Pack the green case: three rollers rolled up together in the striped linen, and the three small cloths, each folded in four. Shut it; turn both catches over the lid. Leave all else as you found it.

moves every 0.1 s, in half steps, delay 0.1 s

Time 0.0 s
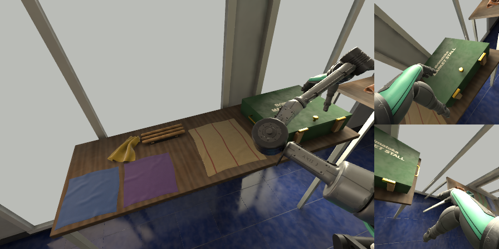C539 R724611403500600499507500600096t515488623i521606624m504606625r487607622l472604602e773612330 L623601404500600501493501400096t515512623i521394624m504394625r487393622l472396602e554593345

hold
B502503505
B508511517
B515522534
R490500506 B521533550
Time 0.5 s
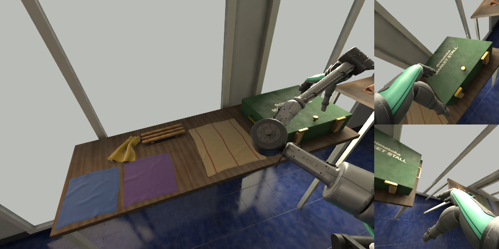C539 R716611408499600500502500600096t515488623i521606624m504606625r487607622l472604602e767612338 L616600405499600501498501400096t515512623i521394624m504394625r487393622l472396602e547593344

L486506508 B526542563
B529547571
B530548573
B528546570
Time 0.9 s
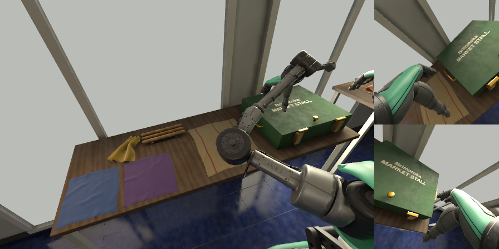C539 R677611426500600499486501599096t515488623i521606624m504606625r487607622l472604602e745612361 L578601407500600501514501401096t515512623i521394624m504394625r487393622l472396602e527593336

B525540562
B520532550
B514521533
B507510516
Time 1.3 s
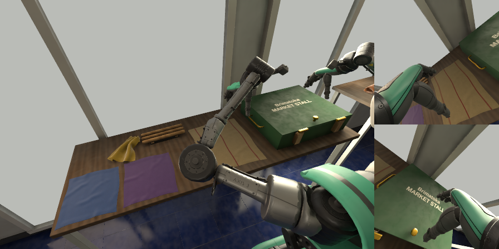C539 R638611437501600499470501596096t515488623i521606624m504606625r487607622l472604602e713612385 L543601402500600501530501405096t515512623i521394624m504394625r487393622l472396602e503593323

hold
hold
hold
hold
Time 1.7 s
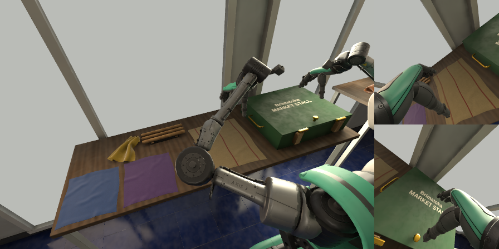C539 R636611438500600500469500595096t515488623i521606624m504606625r487607622l472604602e708612389 L542601401500600501531501405096t515512623i521394624m504394625r487393622l472396602e499593321

hold
hold
hold
hold
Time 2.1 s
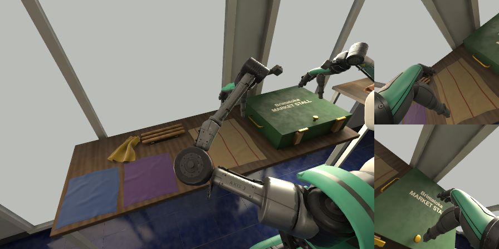C539 R635611438500600500469501595096t515488623i521606624m504606625r487607622l472604602e707612389 L541601401500600501531501405096t515512623i521394624m504394625r487393622l472396602e499593321

hold
hold
R503508495t500505501i500495501m500494500r500495500l500496502
R510520487502500501500t500511501i500489501m500489500r500489500l500492504
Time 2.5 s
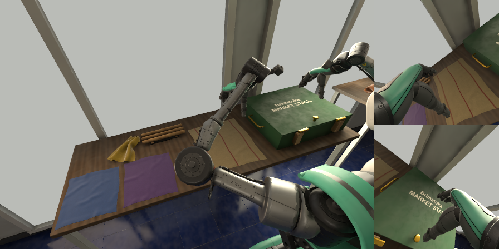C539 R635611438500600500469501595096t515488623i521605624m504606625r487606622l472604602e708612389 L541601401500600501531501405096t515512623i521394624m504394625r487393622l472396602e499593321

R518532480503500502500t500511501i500488501m500488500r500488500l500493504
R524542474503500502500t500512500i500488500m500488500r500488500l500495502
R525546473504500500500t500512500i500489500m500488500r500488500l501494503
R525548473504500500500t500504500i500501500m500497500r500494500l501493503
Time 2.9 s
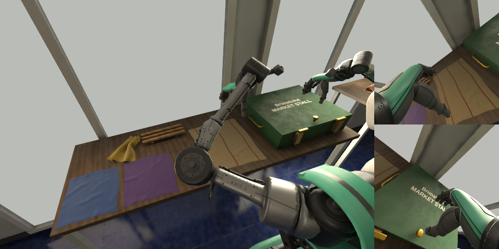C539 R639618434499600502469498595072t515503624i521589626m504591625r488591622l472595607e714614384 L541601401500600501531501405096t515512623i521394624m504394625r487393622l472396602e499593321

R525546473503500502500t500511500i500496500m500497500r500494500l500490502
R525546473503500502500t500502500i500498500m500498500r500498500l500495501
R522542473503500502500t500504500m500495500r500497500l500496500
R518538476t500499500i500501500m500499500r500498500
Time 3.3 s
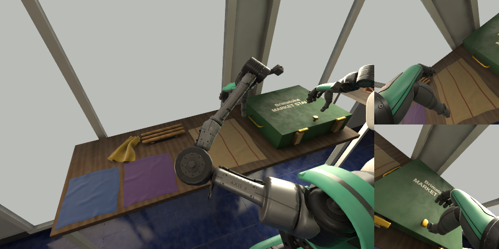C539 R644629428498600505469494595059t515511625i521585626m504585625r488584622l472586609e727613372 L541601401500600501531501405096t515512623i521394624m504394625r487393622l472396602e499593321

R514528483502500501500t501514499i500493500m500497500
R509518489t500501500i500499500
R506508494t500503500i500498500m500497500
Rt499494500m500499500
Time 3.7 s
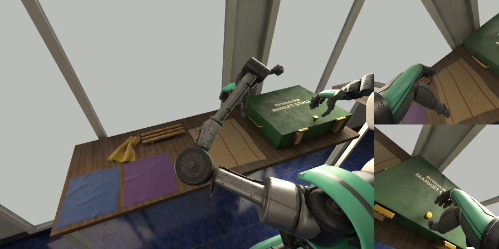C539 R646633425498600506469493595051t515516624i521583626m504582625r488582622l473584609e731610367 L541601401500600501531501405096t515512623i521394624m504394625r487393622l472396602e499593321

R500500500
hold
hold
R500512500t500505500i500496500m500495500r500495500l500496500
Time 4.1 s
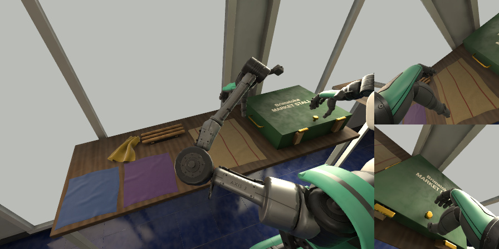C539 R646633425498600506469494595054t515512624i521582626m504581625r488582622l473584609e731610367 L541601401500600501531501405096t515512623i521394624m504394625r487393622l472396602e499593321

R500526500503500499500
R500534500t500505500i500495500m500495500r500495500l500496500
R500532500t500501500i500499500m500499500r500496500l500496500
R500528500t501508499i500495499m500498499
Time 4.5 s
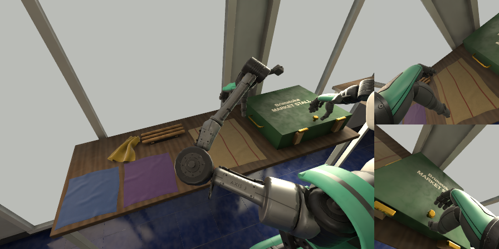C539 R646639425498600507469493595044t515518624i521577626m504576625r488576622l473579609e732610365 L541601401500600501531501405096t515512623i521394624m504394625r487393622l472396602e499593321

R500524500t500501500i500497500m500498500l500499500
R500512500t500504500i500496500m500498500l500499500
Rt500498500i500499500
hold
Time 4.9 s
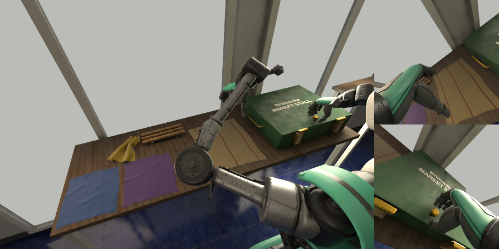C539 R646642425498600507469493595038t515521624i521574626m504574625r488575622l473577609e733611365 L541601401500600501531501405096t515512623i521394624m504394625r487393622l472396602e499593321

Rt500498500i500501500
hold
Rt500504500i500495500m500495500r500495500l500496500
hold
Rt500504500i500495500m500495500r500495500l500496500
Rt500503500i500495500m500495500r500495500l500495500
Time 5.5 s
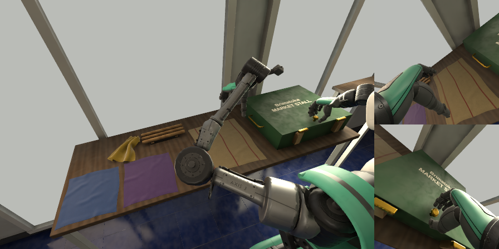C539 R646642425498600507469493595033t515522624i521570625m504570625r488571622l472574609e733611365 L541601401500600501531501405096t515512623i521394624m504394625r487393622l472396602e499593321

Rt500503500i500495500m500495500r500495500l500495500
Rt500503500i500495500m500495500r500495500l500495500
Rt500503500i500495500m500495500r500495500l500495500
Rt500504500i500495500m500495500r500495500l500495500
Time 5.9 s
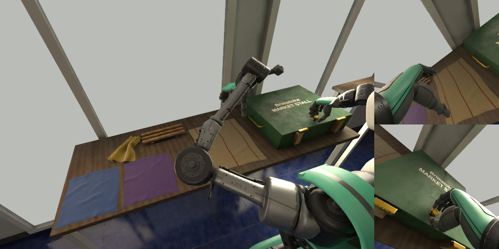C539 R646642425498600507469493595022t516526624i521564626m504563625r488564622l472567609e733611365 L541601401500600501531501405096t515512623i521394624m504394625r487393622l472396602e499593321

Ri500499500m500495500r500495500l500494500
Rt499499500i500500499m500495500r500494500l500494500
Rt500504499i500495498m500499499r500495500l500494500
Rt501512497i500490498m500498498
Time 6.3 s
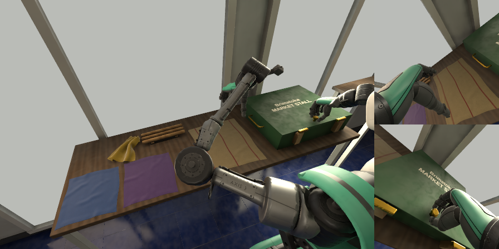C539 R646642425498600507469492595019t515527624i521563625m504559626r488557622l472560609e733611365 L541601401500600501531501405096t515512623i521394624m504394625r487393622l472396602e499593321

Rt501516496i500489498m500497498
hold
Rt501515496i499489497m500496499r500498500l500499500
hold
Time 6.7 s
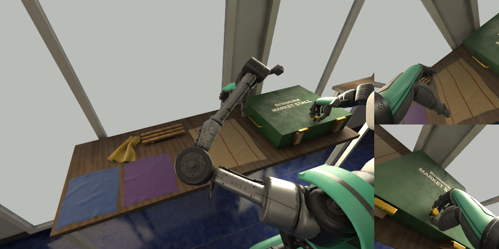C539 R646642425498600507469492595016t515529624i522562626m504559625r488554622l472556609e733611365 L541601401500600501531501405096t515512623i521394624m504394625r487393622l472396602e499593321

hold
Ri499489496
hold
Lt500498501i500502501m500503500r500503500l500502501
R500494500498498499500 L505502503505504496500t500492501i500508501m500508500r500509500l500506503
R499488502494498499500 L509504508510508490500t500489501i500511501m500512500r500512500l500508504
R498476503492500498500 L514508512518512485500t500488500i500512500m500512500r500512500
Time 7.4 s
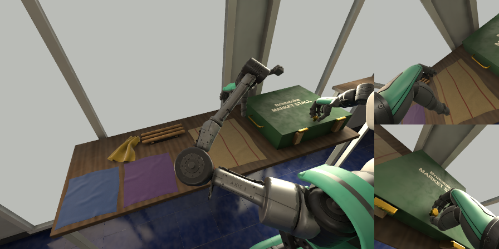C539 R646641425498600505468494595016t515529624i522562626m504559625r488554622l472556609e732611365 L542602402503600504529503404087t515504624i521403626m504402625r488402622l472401605e498594319

R496468502490500497500t502517495i499488496m501496498 L519510515524514479500t500488500i500511500m500512500r500512500l500505502
R498464503490500497500t502519494i499487496m501495498 L521512516525516477500t500496500i500502500m500501500r500506500l501506503
R497466505489500496500t503521493i499486495 L521514516526516475500t500483500i500509500m500505500r500506500l501509503
R497464505489500496500m500494497 L521514516527518476500t500496500i500504500m500504500r500503500
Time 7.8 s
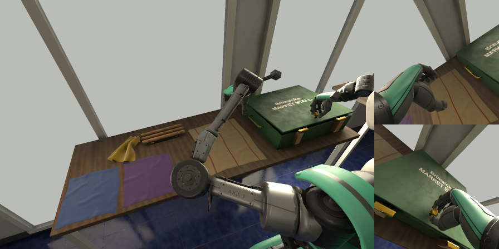C539 R646636426500600499468501595015t515530624i522562626m504559625r488554622l472556609e729613369 L546603406516597517521513403069t515495624i521411626m504410625r488412622l472408608e496598315

R496466507489500496500 L520514518527518476500
R496466507490500497500 L520512518526518475500m500503500
R496466507490500497500 L521514519526516475500
R496466507490500497500 L521514519526516475500m500501500
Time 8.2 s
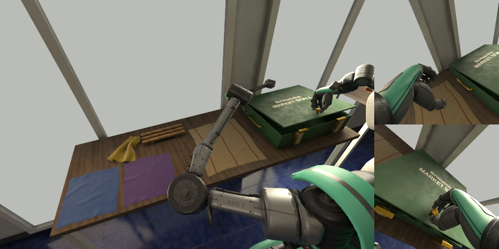C539 R646629427503600491469510595015t515530624i522562626m504559625r488554622l472556609e722615377 L552606411536588532511530405060t515491624i521416626m504416625r488415622l473413610e494605306

R495468509490500497500 L521516519526516475500
R495468509490500497500 L520514518526516475500
R495466509490500497500 L520516518527518476500
R494468510489500496500e477476524 L520516518526518478500
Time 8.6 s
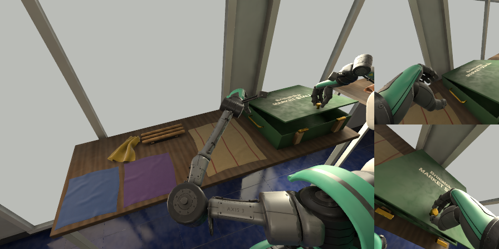C539 R645623429506599484469517594014t515531624i522562626m504559625r488554622l472556609e716614382 L557609415554574541506545411060t515491624i521416626m504416625r488415622l473413610e494610302

R494468510489500496500t503519494i498485495e481466521 L520516521525516477500
R494466510490500497500e486462517 L521514519526516475500
R494468510489500498500e480466519 L523516520526518475500
R493468512490500497500e481466517 L522516522526516475500
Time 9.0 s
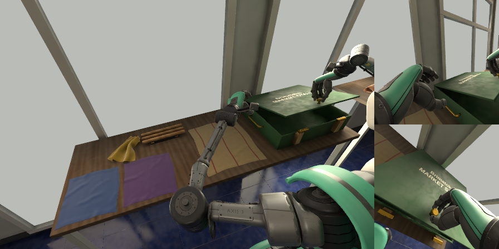C539 R644617431508597476470525592014t515531624i521562626m504559625r488554622l472556609e713607386 L562611420570556544504559419060t515491624i521416626m504416625r488415622l473413610e495617303

R493468512490500497500e482464515 L521518524525516477500
R495468513490500497500e480462514 L521516524526516478500
R495470513490500497500e479464513 L520516521527516476500
R494470515490500497500e480464511 L522516522527516476500
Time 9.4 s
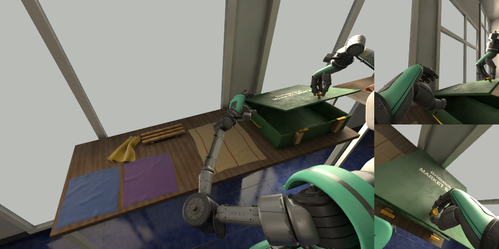C539 R643611434511595469470533590014t516531624i521562626m504559625r488554622l472556609e709600389 L567614425582537544505571430060t515491624i521416626m504416625r488415622l473413610e507639310

R494470515490500497500e478460510 L522518522527516476500
R494470515490500497500e475462511 L524516523527518476500
R492470514490500497500e477462508 L524514523526518478500
R492474514492500498500e473468510 L523516520524516479500
